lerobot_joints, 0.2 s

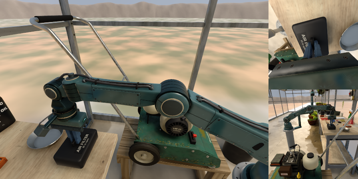R joints -42 61 36 0 83 87, 480 437 985, 0 0 -100, 70 71 0, 9. Camera 93 447 1390, 70 -50 -51, -59 -81 0
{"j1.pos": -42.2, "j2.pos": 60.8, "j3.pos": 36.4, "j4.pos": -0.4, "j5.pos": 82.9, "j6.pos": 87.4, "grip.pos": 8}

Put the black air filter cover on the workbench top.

{"j1.pos": -42.3, "j2.pos": 61.8, "j3.pos": 38.0, "j4.pos": -0.6, "j5.pos": 79.9, "j6.pos": 87.7, "grip.pos": 0}
